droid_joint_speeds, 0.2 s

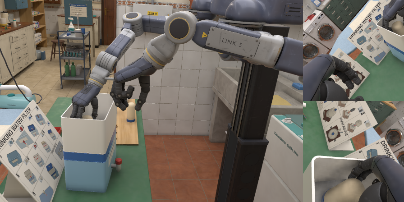R joints 16 85 -112 78 69 -33 31, 544 41 281, 1 0 -100, 70 71 0, 45, tips 15 16 125, 24 77 126, 6 76 126, -10 40 66, -21 39 59. L joints 98 92 -78 119 98 -62 1, 391 326 470, 0 -1 -100, -94 35 0, 20, tips 15 -30 124, 24 -65 126, 6 -65 126, -10 -40 66, -21 -39 59. Torso joints 823. Base. Camera 418 972 740, -11 -92 -37, -99 10 6

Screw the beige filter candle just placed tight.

[-0.04, -0.16, 0.24, 0.18, -0.98, -0.62, 1.37, 0.72, 0.010, 0.107, -0.031, -0.002, -0.051, -0.010, -0.001, -0.049, -0.017, 0.000, 0.000, -0.013, 0.001, -0.002, -0.013, -0.01, 0.03, 0.05, -0.02, 0.05, -0.03, -0.01, 0.79, 0.000, 0.000, 0.000, 0.000, 0.000, 0.000, 0.000, 0.000, 0.000, 0.000, 0.000, 0.000, 0.000, 0.000, 0.000, -0.017, 0.000, 0.000, 0.00]
